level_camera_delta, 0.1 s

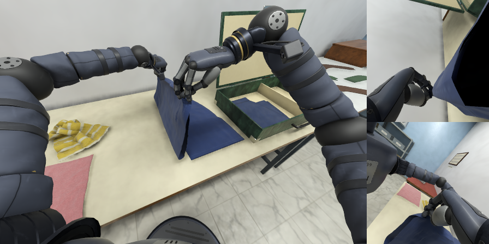R 11 178 267, -41 91 -11, -88 -42 -24, 0, tips 12 59 116, 21 43 120, 3 61 127, -12 53 122, -27 53 109. L -135 294 667, -25 82 51, -65 24 -72, 0, tips 16 -43 123, 22 -57 126, 4 -55 124, -13 -51 122, -28 -53 109. Base. Head 10 45. Camera 483, 0 71 71, 100 0 0

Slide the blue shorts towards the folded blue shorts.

R485500500500496500500t508518488i499492495m501483492r500498499l500500500 L470500495500496500500t501485494i499512495m500503499r500499500l500500500 B500500482
